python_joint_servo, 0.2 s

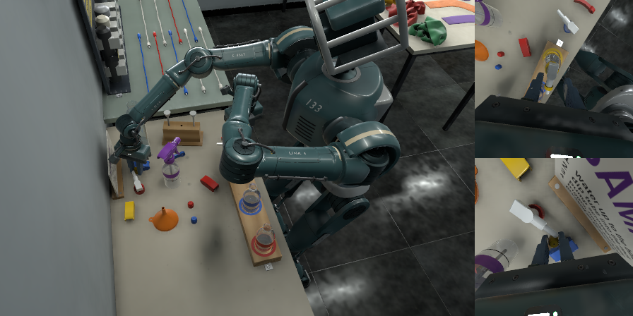R joints 87 12 -129 43 -58 58 144, 618 -166 48, 5 7 -100, 86 -51 1, 19. L joints 99 -3 -93 110 -83 83 -143, 258 -93 224, 0 -1 -100, -97 -24 0, 40. Torso joints 401. Base. Camera 519 663 1087, -20 -60 -78, -96 26 4
right.servo_j([1.517, 0.207, -2.245, 0.750, -1.018, 1.008, 2.511])
right.gripper.move(0.019)
left.servo_j([1.731, -0.057, -1.628, 1.922, -1.445, 1.446, -2.503])
left.gripper.move(0.040)
torso.move(0.401)
base.move(0.000, 0.000, 0.000)

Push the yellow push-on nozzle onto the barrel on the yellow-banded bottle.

right.servo_j([1.517, 0.206, -2.244, 0.748, -1.018, 1.009, 2.510])
right.gripper.move(0.000)
left.servo_j([1.719, -0.059, -1.643, 1.915, -1.460, 1.437, -2.509])
